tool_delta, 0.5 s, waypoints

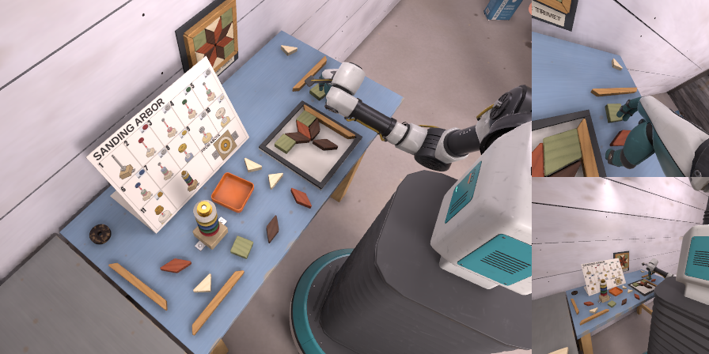R 225 987 844, 0 100 0, -8 0 100, 61, tips 15 9 124, 24 85 125, 7 85 125, -10 40 66, -22 39 60. Base. Camera 1051, 2 88 48, 100 -3 0

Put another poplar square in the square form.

R503563506500500428499t500500500i500499500m500500500r500500499l500500500 B500500500
